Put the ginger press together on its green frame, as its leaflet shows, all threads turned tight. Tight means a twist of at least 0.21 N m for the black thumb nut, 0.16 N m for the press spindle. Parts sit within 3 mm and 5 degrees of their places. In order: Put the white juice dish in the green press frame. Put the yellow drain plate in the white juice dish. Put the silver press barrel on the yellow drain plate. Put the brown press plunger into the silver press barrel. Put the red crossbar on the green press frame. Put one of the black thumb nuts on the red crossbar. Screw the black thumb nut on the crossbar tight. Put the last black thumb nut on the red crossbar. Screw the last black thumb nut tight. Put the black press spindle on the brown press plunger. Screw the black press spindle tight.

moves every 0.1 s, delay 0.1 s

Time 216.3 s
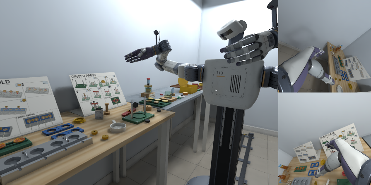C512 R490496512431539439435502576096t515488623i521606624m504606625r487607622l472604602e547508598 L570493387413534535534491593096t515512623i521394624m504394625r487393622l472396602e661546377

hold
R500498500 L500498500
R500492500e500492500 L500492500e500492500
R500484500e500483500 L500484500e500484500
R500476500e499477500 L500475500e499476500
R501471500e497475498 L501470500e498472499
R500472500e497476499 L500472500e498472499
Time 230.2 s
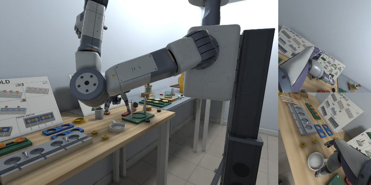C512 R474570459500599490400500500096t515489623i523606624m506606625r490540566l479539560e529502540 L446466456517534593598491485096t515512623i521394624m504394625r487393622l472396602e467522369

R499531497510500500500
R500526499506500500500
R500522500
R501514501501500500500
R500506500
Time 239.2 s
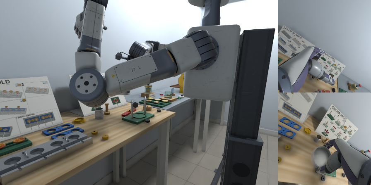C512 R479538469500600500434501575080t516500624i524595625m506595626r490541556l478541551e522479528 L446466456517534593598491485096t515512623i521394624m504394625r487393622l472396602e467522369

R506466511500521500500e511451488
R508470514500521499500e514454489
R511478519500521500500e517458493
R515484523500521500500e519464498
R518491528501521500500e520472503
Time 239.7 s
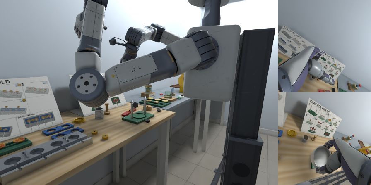C512 R483522475500600499464501593080t516500624i524595625m506595626r490543556l478541551e527457524 L446466455517534593598491485096t515512623i521394624m504394625r487393622l472396602e467522369

R518496529500520499500t500522500i499488501r500501499e520477505
R512499521500513499500e513486504
Re506493501
R501500501
hold
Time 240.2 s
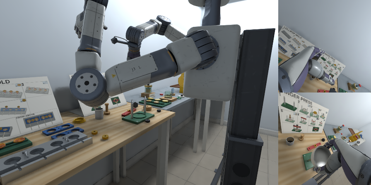C512 R489520486500600499489501599080t516500624i524595625m506595626r490543556l478541551e535447526 L446466456517534593598491485096t515512623i521394624m504394625r487393622l472396602e467522369

hold
R508500513500508500500
R515501525500516500500e513493510
R519503531500521500500e517488509
R518506528501521500500e513492507
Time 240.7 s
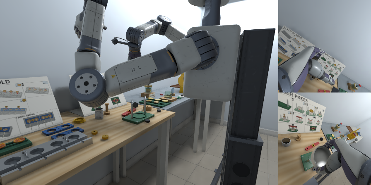C512 R491521490500600499499501600080t516500624i524595625m506595626r490543556l478541551e537446528 L446466455517534593598491485096t515512623i521394624m504394625r487393622l472396602e467522369

R515514522501521499500e505502508
R511521517500521499500e498510507
R506529512500522500500
R504534508500522500500
R503538505500521500500
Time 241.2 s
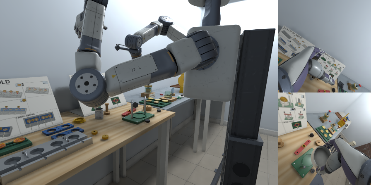C512 R498528500500600499534500594080t516500624i524595625m506595626r490543556l478541551e539447531 L446466455517534593598491485096t515512623i521394624m504394625r487393622l472396602e467522369

R503539504500521500500
R503539504500521500500
R503538504500521499500t499522500m501489499e487529506
R503538504500521499500
R503539504500521500500
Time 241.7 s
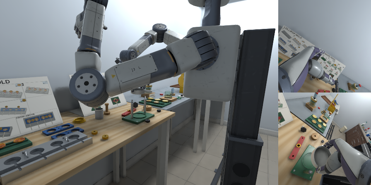C512 R499547503500600500564500577080t515500624i524595625m506595626r490543556l478541551e532459533 L446466455517534593598491485096t515512623i521394624m504394625r487393622l472396602e467522369

R503538504500521500500
R503537504500520500500
R503535504500517500500
R502532503500512500500
R501529501500507500500
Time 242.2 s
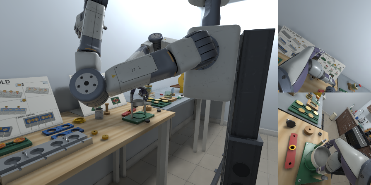C512 R500565505501600500586499551080t514500624i524595625m506595625r490543556l478541551e528473535 L446466456517534593598491485096t515512623i521394624m504394625r487393622l472396602e467522369

R500527500t502522500i498488501
R501526500e496522501
R500523500e497520501
R500515500e498512500
R500507500
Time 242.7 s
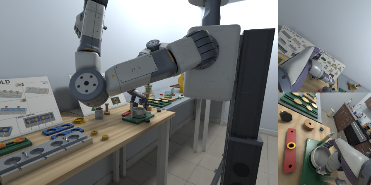C512 R501579505501600500589499545080t515500624i524595625m506595625r490543556l478541551e525484535 L446466456517534593598491485096t515512623i521394624m504394625r487393622l472396602e467522369

hold
hold
hold
hold
R500505499499500501500
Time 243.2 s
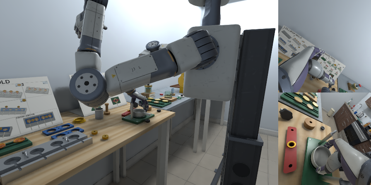C512 R501580505501600500589499545080t515500624i524595625m506595625r490543556l478541551e525484535 L446466455517534593598491485096t515512623i521394624m504394625r487393622l472396602e467522369

R501509499498500501500e502510504
R501508499e503510505
hold
R500500500
hold
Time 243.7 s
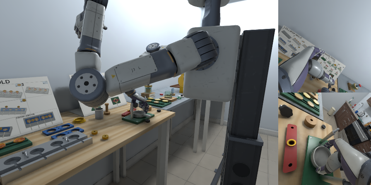C512 R501583504500600498589501545080t515500624i524595625m506595625r490543556l478541551e526487536 L446466456517534593598491485096t515512623i521394624m504394625r487393622l472396602e467522369

hold
R500500500t500511501i499494501m500494500
Rt500499500i500499500m500499500
Rt500498500i500502500m500502500
Rt500496500i500504500m500504500
Rt500493500i500506501m500508500r500499502l500499501
Ri500505500m500506500r500498505l501497503
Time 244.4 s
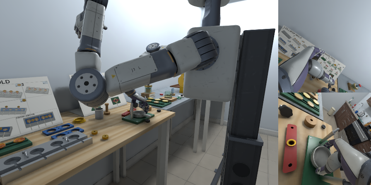C512 R501583504500600498589501545086t515496624i524598625m506597625r490543556l478541551e526487536 L446466456517534593598491485096t515512623i521394624m504394625r487393622l472396602e467522369

Rm500503500r500499504l501498505
Rr500497504
Rr500498504l500500502
Rl500500502
Rr500500502
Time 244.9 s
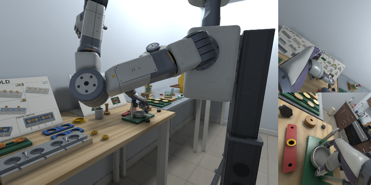C512 R501583504500600498589501545096t515491624i524603625m506603625r490540563l479539556e526487536 L446466456517534593598491485096t515512623i521394624m504394625r487393622l472396602e467522369

Rr500500502l500500502
hold
R500498500r500500502l500500502
R500485500
R498470500500498500500t500508501i500494500m500494500
R493463498503493502500t500514501i500488500m500488500
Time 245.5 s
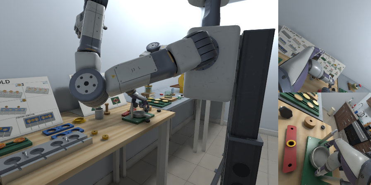C512 R501580504500600498589501546096t515491624i524602625m506603625r490540566l478539559e526486536 L446466456517534593598491485096t515512623i521394624m504394625r487393622l472396602e467522369

R487465495506488504500i500489500m500488500
R482471493508484505500t500509500i500490500m500488500e494484488
R479475492508482506500t500509499i500489500m500488500e493491488
R477482493508482507500t500510500i500489500m500488500
R476486493508482508500t500510500i500489500m500488500
